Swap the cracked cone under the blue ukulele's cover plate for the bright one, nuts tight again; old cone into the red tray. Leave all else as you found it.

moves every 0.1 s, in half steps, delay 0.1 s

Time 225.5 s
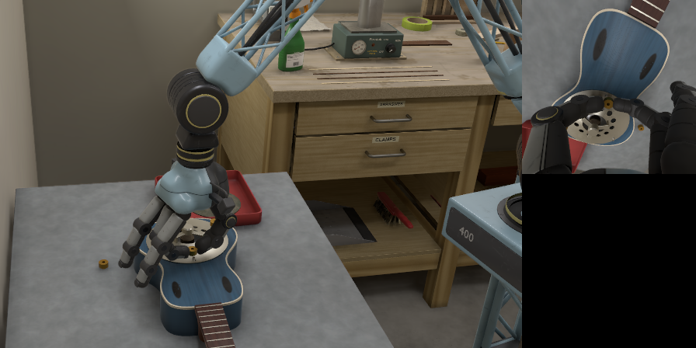C528 R484678510500600500417500444012t500480658i530608669m500516660r470607669e564528531

R503506503
R502506501
hold
R500504500
R500504500
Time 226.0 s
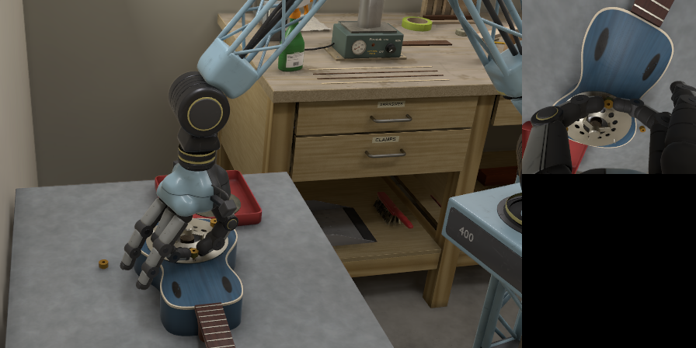C528 R485680511500600500417500444012t500480658i530608669m500516660r470607669e563528531

R500504500
R500504500
R500504500
R500504500
R500504500
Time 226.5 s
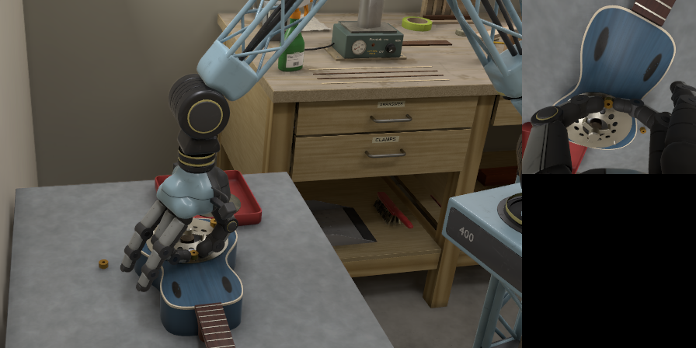C528 R485681511500600500417500444012t500480658i530608669m500516660r470607669e563528531

R500498500
hold
hold
hold
hold
hold
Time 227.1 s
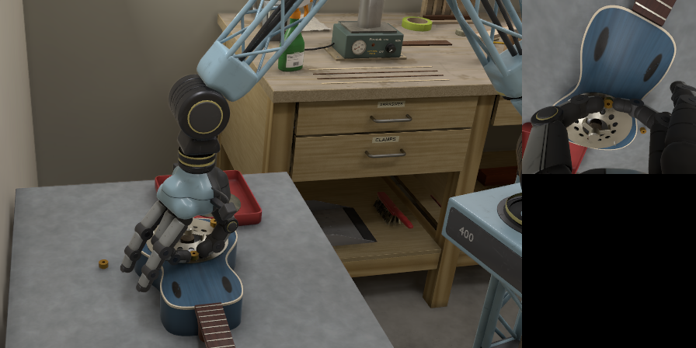C528 R485681511500600500417500444012t500480658i530608669m500516660r470607669e563528531

R500500500500514500500
R500500500500528500500
R500498500500538500500
R500498500500544500500
R500500500500544500500
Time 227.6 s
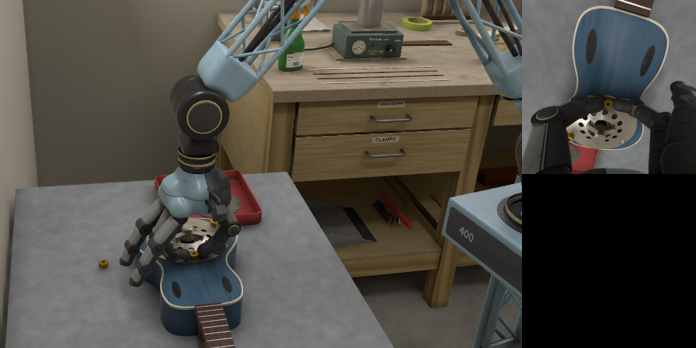C528 R485681511500600500407500463012t500480658i530608669m500516660r470607669e563528529

R499500498500538500500
R500500500500522500500
hold
hold
R500498500500500500500m500498499
Rt500501500m500499500
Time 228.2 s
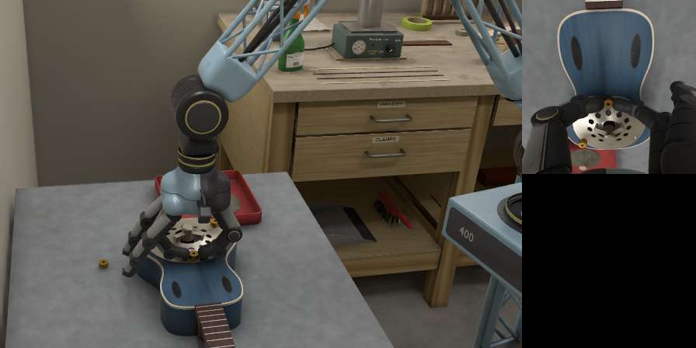C528 R485681511500600500401500484012t500480658i530608669m500516660r470607669e563527525

R500500500t500499500m500501500
hold
Rt500499500
Rt500498500m500501500
Rt500496500m500503500
Rt500493500i500505496m500507500r500506497
Rt500495500i500511492r500510494
Rt500498500i500513491r500512491
Rr500510492
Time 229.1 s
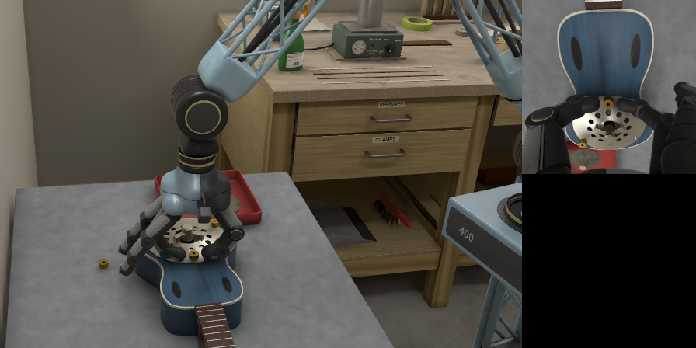C528 R485681511500600500401500484026t500473658i530615664m500523660r470615665e563527525

Ri500506495r500507494
Ri500503497r500505496
hold
R500498500i500505496
R500494500
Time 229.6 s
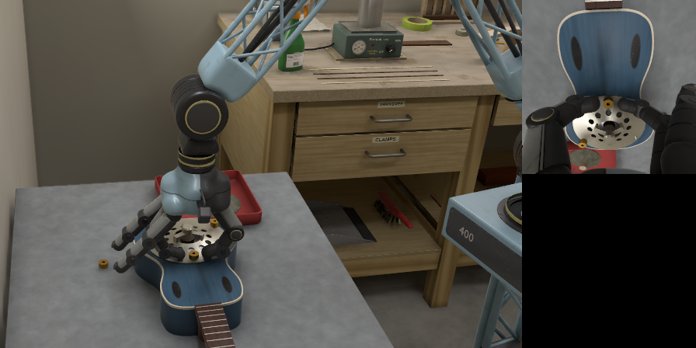C528 R485681511500600500401500484027t500474658i530621661m500524660r470624657e563527525

R500486500i500503497
R498474501500504500500
R490466503500512500500
R465466509499538498500
R437472519499568498500
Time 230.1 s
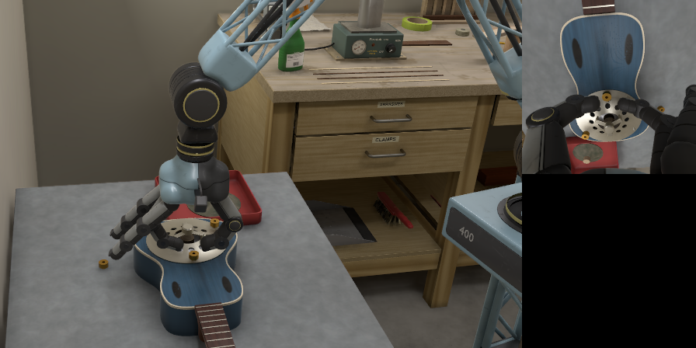C528 R483675511500600500400500491027t500474658i530624657m500524660r470625657e566526525

R416490526499590498500
R408508526500600500500e443542480
R406524527500602500500
R404534529500604500500
R406548529501602502500
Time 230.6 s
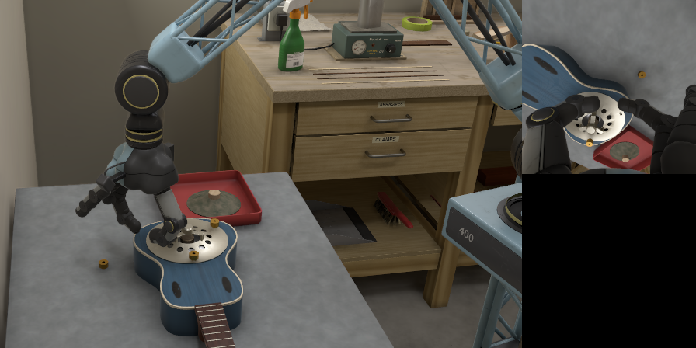C528 R461676518501600500427501568027t500474658i530624657m500524660r470625657e554534520

R410560526501598502500
R431564520501574502500
R458560513501546502500
R483544505501520502500
R494526502501506502500
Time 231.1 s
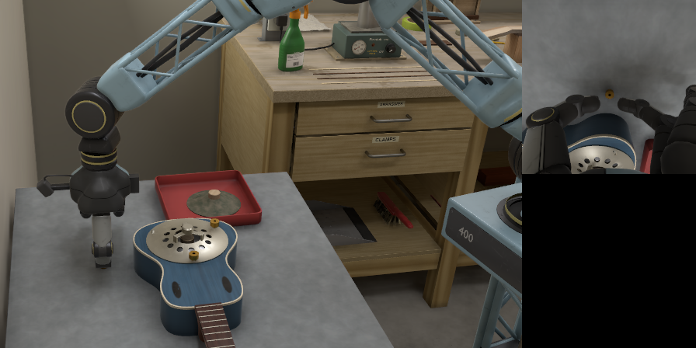C528 R444690524501600500484501599027t500474658i530624657m500524660r470625657e537551514

R500510500
hold
R502500499
hold
hold
hold
